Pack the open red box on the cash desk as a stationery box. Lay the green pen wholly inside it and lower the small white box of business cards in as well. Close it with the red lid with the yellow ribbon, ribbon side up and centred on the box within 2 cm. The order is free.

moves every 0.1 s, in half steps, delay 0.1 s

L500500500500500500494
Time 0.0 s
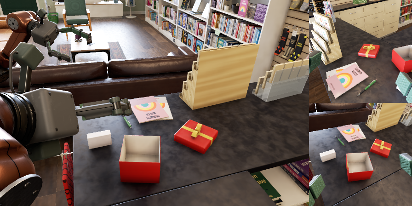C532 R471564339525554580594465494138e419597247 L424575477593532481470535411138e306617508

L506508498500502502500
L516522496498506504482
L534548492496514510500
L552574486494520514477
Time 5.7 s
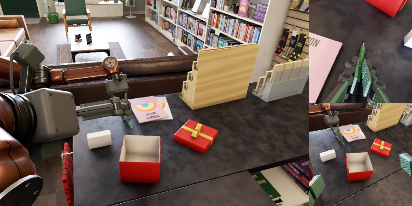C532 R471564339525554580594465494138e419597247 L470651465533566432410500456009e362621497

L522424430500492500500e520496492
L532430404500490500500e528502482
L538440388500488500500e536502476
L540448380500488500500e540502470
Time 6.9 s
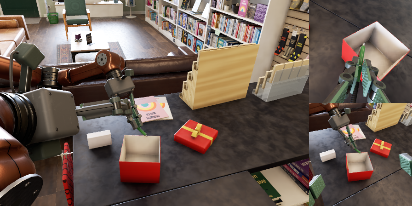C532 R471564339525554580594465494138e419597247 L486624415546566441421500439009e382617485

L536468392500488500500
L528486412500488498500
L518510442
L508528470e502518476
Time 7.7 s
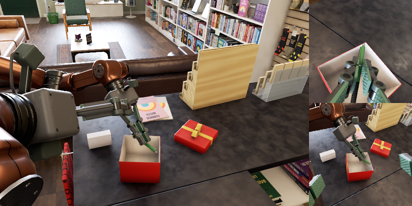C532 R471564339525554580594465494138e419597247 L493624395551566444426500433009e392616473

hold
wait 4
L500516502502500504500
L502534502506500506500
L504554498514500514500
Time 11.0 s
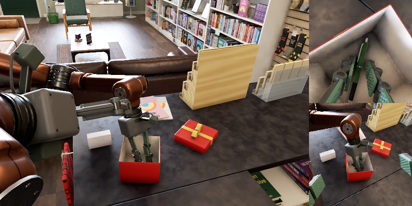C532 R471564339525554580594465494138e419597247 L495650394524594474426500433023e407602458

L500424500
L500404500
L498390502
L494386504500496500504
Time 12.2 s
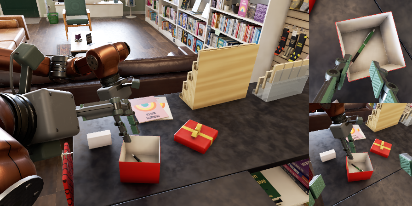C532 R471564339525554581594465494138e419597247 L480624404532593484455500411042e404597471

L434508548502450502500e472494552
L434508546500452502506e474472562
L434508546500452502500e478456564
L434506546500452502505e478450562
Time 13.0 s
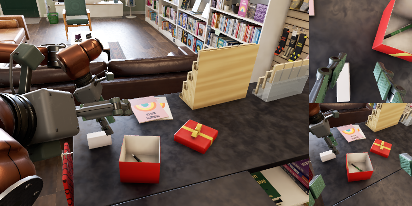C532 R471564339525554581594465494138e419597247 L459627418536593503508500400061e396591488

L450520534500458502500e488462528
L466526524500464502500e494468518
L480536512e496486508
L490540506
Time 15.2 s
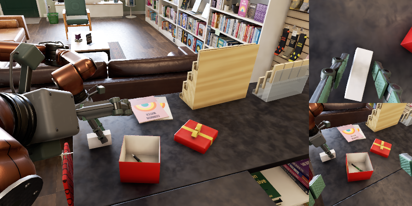C532 R471564339525554580594465494138e419597247 L450644424532594511533500406050e390590494

hold
hold
hold
hold
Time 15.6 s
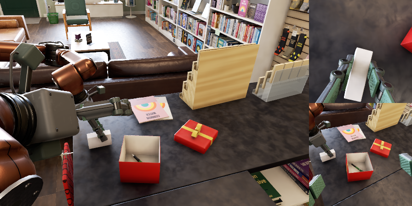C532 R471564339525554580594465494138e419597247 L450644424532594511533500406029e391590494

L498500500500500498496
hold
hold
L500500502500500500500
hold
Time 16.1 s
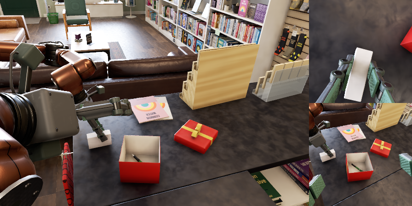C532 R471564339525554580594465494138e419597247 L450644424533594511533500406029e390590494

hold
hold
hold
L498474500
L500446498
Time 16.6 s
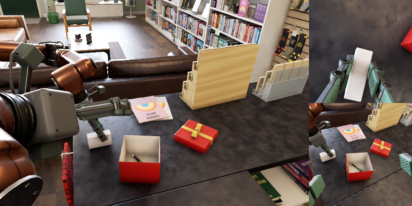C532 R471564339525554580594465494138e419597247 L450644424532594511533500406029e390590495

L506408492500506500500
L514386486500512500500
L530388472500526500500
L546402458500538500500
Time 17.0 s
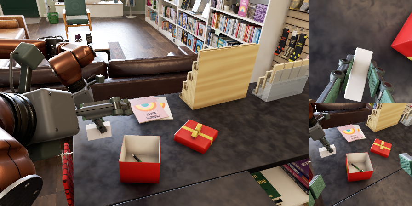C532 R471564339525554580594465494138e419597247 L452630423533594510529500404029e393584494

L556422448500548500500
L560436442500550500500
L562446440500552500500
L564448440500552498500
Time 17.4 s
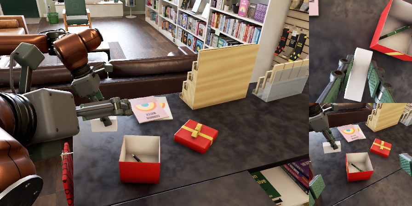C532 R471564339525554580594465494138e419597247 L462616414534594501501500400029e400574488

L566448438500552498500
L566446436498552498500
L570444434498552498500
L572444432498552498500
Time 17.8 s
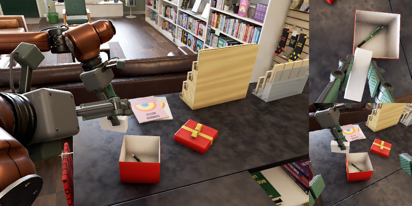C532 R471564339525554580594465494138e419597247 L471609405533594492476500403029e405571483

L574446432500550498500
L572452432500550498500
L566478436500550498500
L556508446500550498500
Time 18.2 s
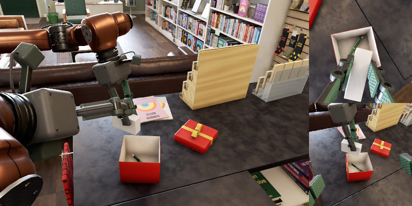C532 R471564339525554580594465494138e419597247 L483601394529594483449500414029e411565471

L536548466500544498500
L518576484498534498500
L504582496498522498500
L500570502
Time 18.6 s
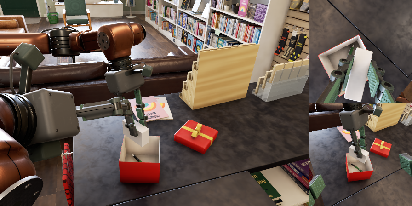C532 R471564339525554580594465494138e419597247 L489608388524594477431500428029e415567463

L498542500
L498522500
hold
hold
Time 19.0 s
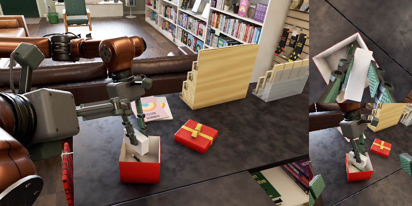C532 R471564339525554580594465494138e419597247 L489615388524594475428500430029e414572465

hold
hold
L500520500
L500544502
L500572502e494544500
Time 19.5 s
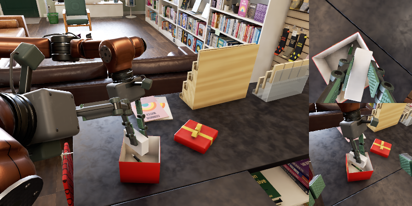C532 R471564339525554580594465494138e419597247 L489616388524594475428500430029e414573465

L500586502e492552500
L498594500e490556498
L498594500e490552498
L498580500502500500500e490544496
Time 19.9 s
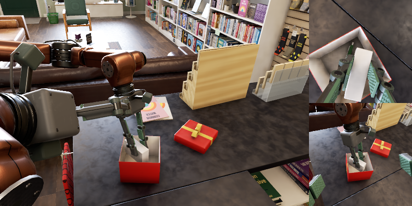C532 R471564339525554580594465494138e419597247 L489629388524594475428500430029e412580465

L498562500e492534496
L500544500e494524496
L498532500e496516498
L498520500
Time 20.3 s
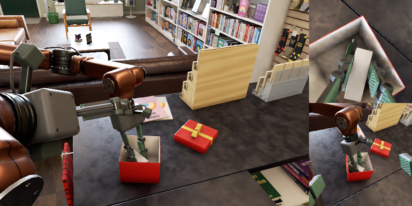C532 R471564339525554580594465494138e419597247 L489640388524594476428500430029e411586464

hold
L500502500
hold
hold
L500500500500500500512
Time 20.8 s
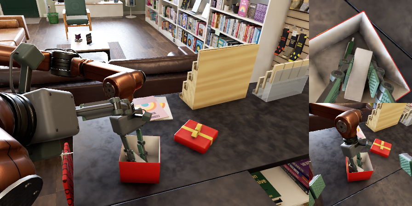C532 R471564339525554580594465494138e419597247 L489643388524594476428500430029e411588464

hold
hold
hold
hold
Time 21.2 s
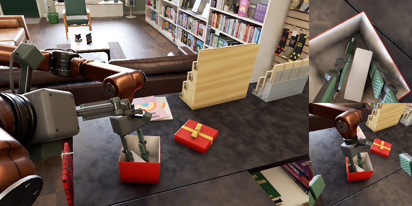C532 R471564339525554580594465494138e419597247 L489643388524594476428500430041e411588464

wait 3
L498476502
L498450502
L500416502
L504402504498500498510
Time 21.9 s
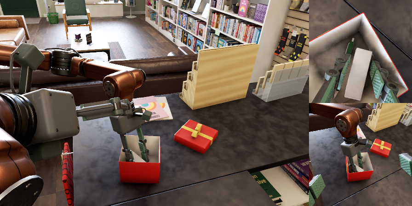C532 R471564339525554580594465494138e419597247 L489640388524594476428500430041e411586464

L528408524492494492500
L556430550484488484522
L586462576478482476500
L602488590472478472520
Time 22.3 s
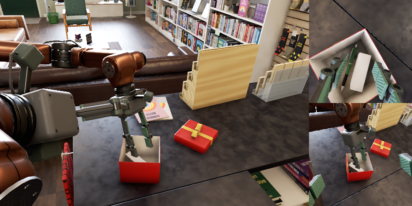C532 R471564338525554581594465494138e419597247 L493626391528592474430501428056e412580467

L608504596472476468500
L612510598472474466519
L612512598474474462500
L612514600476474462519
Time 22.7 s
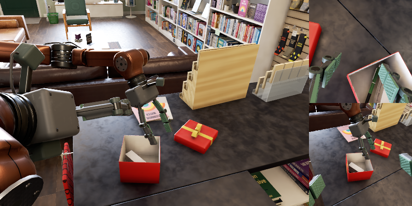C532 R471564339525554580594465494138e419597247 L510625405545582465439500420081e407585474

L612514600478474460500
L612514598478474460521
L612516596480474458500
L608518594480474458510
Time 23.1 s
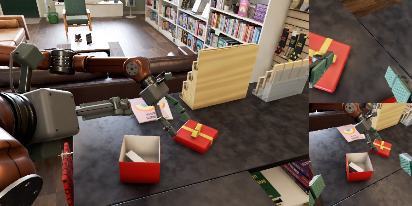C532 R471564339525554580594465494138e419597247 L530627423568563463452500412111e403595475

L590526580484476462500
L568536564488480468500
L542544538492486478500
L520548520
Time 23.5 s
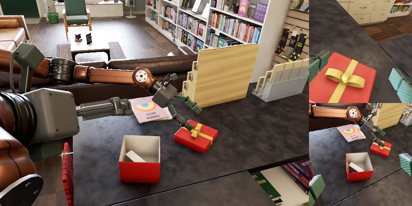C532 R471564339525554580594465494138e419597247 L543630434581547466462499408117e403601469

L506536506
L500522500
hold
hold
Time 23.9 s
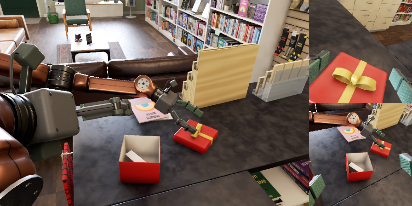C532 R471564339525554580594465494138e419597247 L546636437585542468465500406117e403606465

hold
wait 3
L500498498
hold
hold
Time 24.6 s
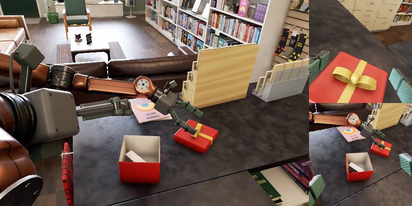C532 R471564339525554580594465494138e419597247 L546637437585542468465500406117e403606465

L500500500
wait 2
L500510502500498500496
L500520502500498500491
L498532502
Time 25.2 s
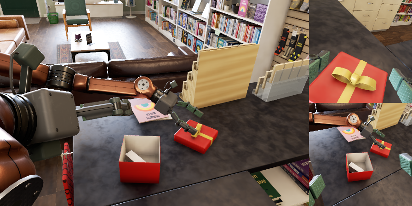C532 R471564339525554580594465494138e419597247 L546637437585542468465500406117e403606464

L498536502500498500491
L498536502
L500530502
L500520502
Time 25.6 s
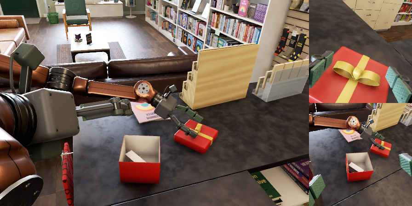C532 R471564339525554580594465494138e419597247 L546642437585542469466500406105e403608462

L500510500
L500504500502500500500
L498500500502500500482
hold
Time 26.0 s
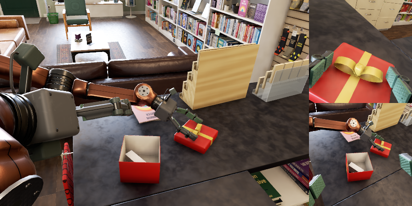C532 R471564339525554580594465494138e419597247 L546645437585542470466500406105e403609460

hold
hold
hold
hold
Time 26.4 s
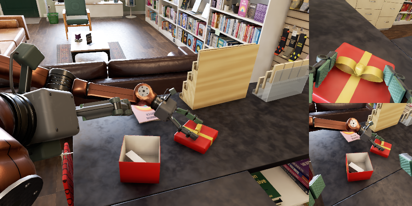C532 R471564339525554580594465494138e419597247 L546645437585543470467501406092e403609461

L500500500500500500494
hold
hold
hold
hold
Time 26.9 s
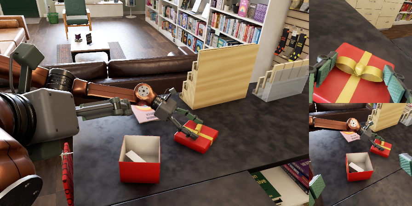C532 R471564339525554580594465494138e419597247 L546645437585543470466501406091e403608461

L500476500
L498450498500502500500
L486418488500508500500e492480544
L468402474498518502500
L442406454498530504500
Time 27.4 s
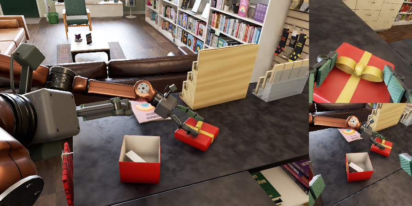C532 R471564339525554580594465494138e419597247 L545637436585543469465501406091e402606466

L424418438498540504500
L410436426500546506500
L404446420500550506500
L400448418500552506500
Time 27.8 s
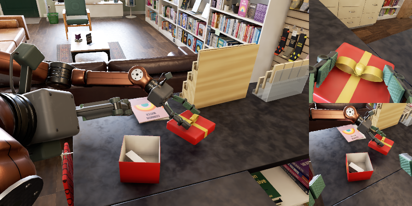C532 R471564339525554580594465494138e419597247 L536625428577544455450499414091e399605473

L400448416500552506500
L398448414500552506500
L396448414500552506500
L394448412502552504500
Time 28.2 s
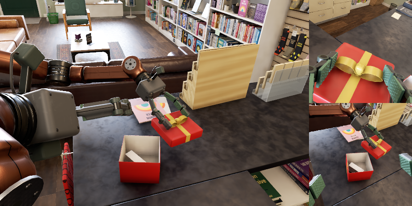C532 R471564339525554581594465494138e419597247 L520617415561547436428498430091e397605477

L392448412502552504500
L394454414502552504500
L400466420502550506500
L424498438502544504500
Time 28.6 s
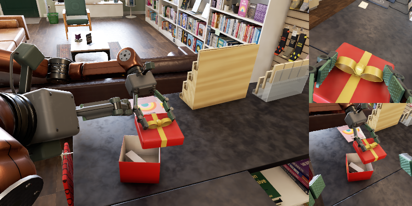C532 R471564339525554580594465494138e419597247 L503609401540549423412497452091e397602478

L450530460502536504500
L476552480500524502500
L490552492e500526478
L496536498
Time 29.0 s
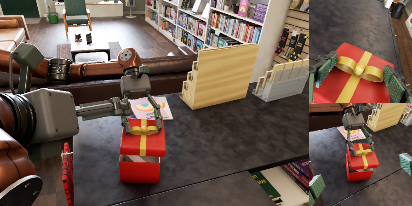C532 R471564339525554580594465494138e419597247 L493612393522551417404495472091e400602475

L498518498
R498498500
hold
hold
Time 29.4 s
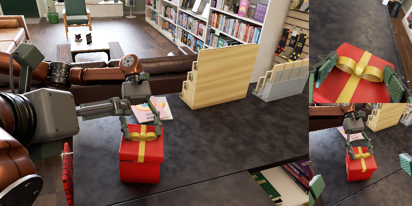C532 R471564339525554580594465494138e419597247 L493616393520551416404495474091e399605473

hold
L498502502
L498506502500500502500
L498510502500502504500
L500512502
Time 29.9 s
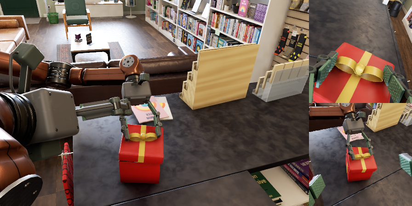C532 R471564339525554580594465494138e419597247 L493617393520551416404495474091e399605473

L500510502
L498510504
L494508506
L490506508
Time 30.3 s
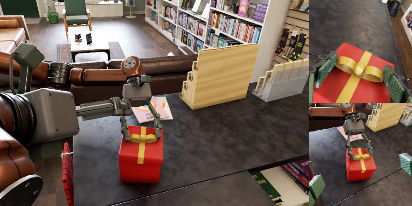C532 R471564339525554580594465494138e419597247 L493619393518551416403493475091e399605472

L490504508498500498500
L492506508496500496500
L494510508494500494500
L494512506492500492500
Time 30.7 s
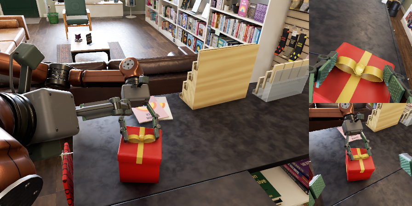C532 R471564339525554580594465494138e419597247 L491620394519550416403494475091e398607473

L494514506492500494500
L496512504492500494500
L496514502494500494500
L498516500
